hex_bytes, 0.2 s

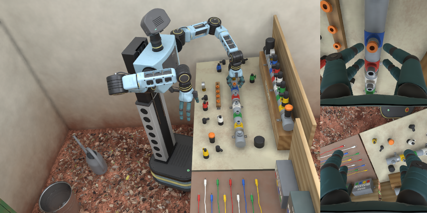R -53 991 1031, 0 100 0, 42 0 91, 112, tips 19 -66 131, 19 66 131, -19 66 131, -19 -66 131. L 251 1273 1491, -5 100 -2, 100 5 -6, 35, tips 19 25 131, 19 -26 131, -19 -28 131, -19 28 131. Base. Camera 1380, -14 67 73, 98 20 0

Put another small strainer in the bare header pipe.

80080080080080080000080080080080080080080080080080080080080E7CE6F7800800800AFB8008008008008008008008118008007EF800800800800
